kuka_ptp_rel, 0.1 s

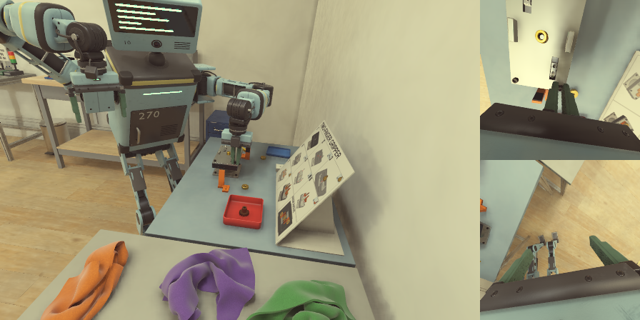R joints 11 135 35 115 133 -81 42, 408 -288 293, 0 0 -100, 0 -100 0, 110. L joints 117 30 -88 93 89 -91 -165, 534 128 91, -1 0 -100, 74 67 0, 8. Torso joints 387. Base. Camera 1218 -417 531, -69 57 -45, 61 79 7

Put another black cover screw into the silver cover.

R: PTP_REL {A1 -0.05, A2 0.04, A3 0.01, A4 -0.06, A5 0.01, A6 0.01, A7 -0.02}
L: PTP_REL {A1 -0.35, A2 0.06, A3 0.29, A4 0.19, A5 -0.28, A6 -0.11, A7 12.13}
L: GRIP(23.4)
